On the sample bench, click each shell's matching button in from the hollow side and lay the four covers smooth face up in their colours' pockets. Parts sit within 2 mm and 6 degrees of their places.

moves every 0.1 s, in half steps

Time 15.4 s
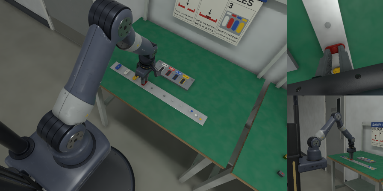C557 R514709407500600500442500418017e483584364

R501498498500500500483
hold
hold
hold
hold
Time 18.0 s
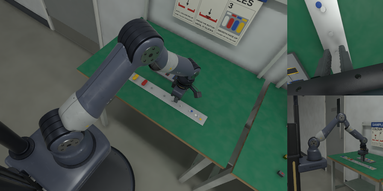C557 R557706376500600500442500418019e504587346

R590502434
R587502437
R572504445
R558506456
R534506474
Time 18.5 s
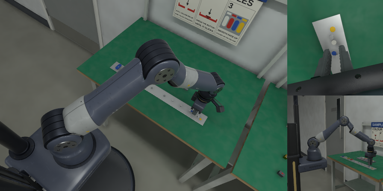C557 R577707362500600500442500418019e515595338

R515504487
hold
hold
hold
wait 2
R497500501
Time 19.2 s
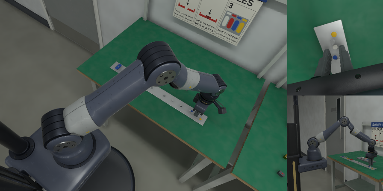C557 R578708361500600500442500418019e516596337

hold
hold
hold
R498504499
R497512501
R497518501
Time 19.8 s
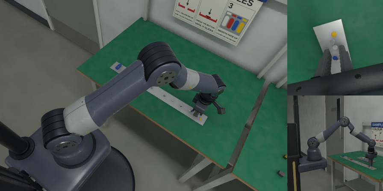C557 R578709362500600500442500418019e516597338

R497520501
R498516499
R498508499
hold
hold
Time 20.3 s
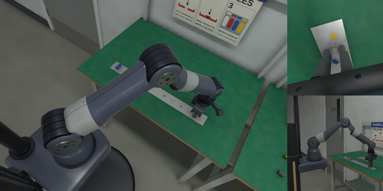C557 R578713362500600500442500418019e517599338

R498498499500500500490
hold
hold
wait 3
R498490499
R492482503
